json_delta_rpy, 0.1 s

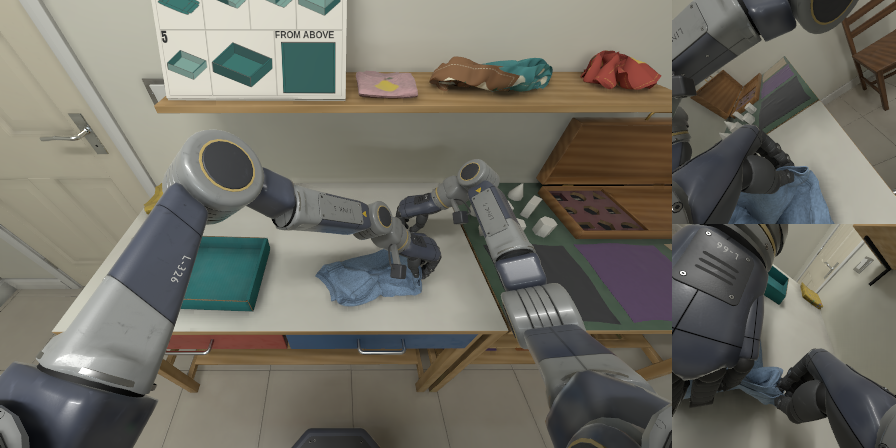R 617 -200 888, 1 4 -100, 27 96 4, 0, tips 14 39 124, 20 52 126, 3 46 125, -13 46 122, -28 49 109. L 484 -213 885, 2 -14 -99, -12 98 -14, 0, tips 14 -39 126, 21 -51 126, 5 -50 126, -13 -47 121, -27 -49 110. Base. Head 0 46. Camera 116 -2 1445, 69 0 -72, 0 -100 0

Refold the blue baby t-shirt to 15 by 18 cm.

{"right": {"position": {"x": 0.3, "y": -5.1, "z": -2.0}}, "left": {"position": {"x": 0.0, "y": -5.0, "z": -2.0}, "rotation": {"roll": 0.1, "pitch": 0.1, "yaw": 0.5}}}
